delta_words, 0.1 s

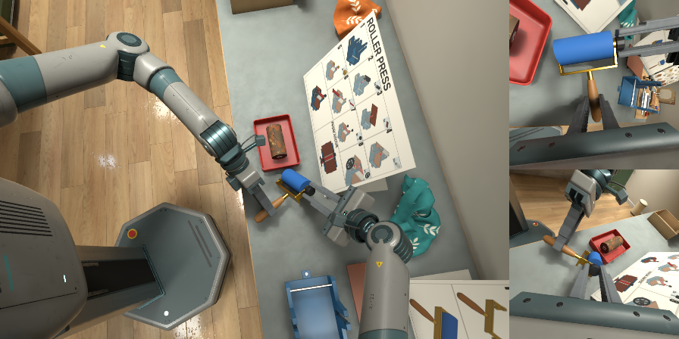R 113 781 155, -45 71 54, 54 -27 80, 24. L -2 837 119, 45 70 -55, 45 -71 -54, 23. Base. Camera 890, -5 96 27, 100 5 0

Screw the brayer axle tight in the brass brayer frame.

R right 0 tipnear 15 cw 24 tipleft 19 close 24 L up 1 tipaway 0 close 23 B500500500
